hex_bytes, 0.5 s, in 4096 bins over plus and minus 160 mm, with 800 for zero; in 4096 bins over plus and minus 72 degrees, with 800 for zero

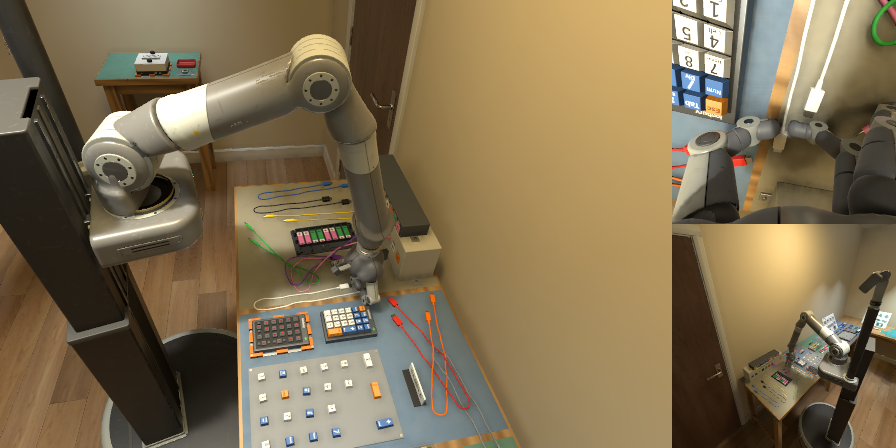R 131 913 703, 0 100 0, -41 0 91, 9, tips 0 -17 158, 30 121 160, 0 15 160, -30 123 159. Base. Camera 1716, 4 68 73, 100 -7 0

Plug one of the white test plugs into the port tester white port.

8087F9804800800800FFF80086C7FC8007E781980079E7F6800800800800800800
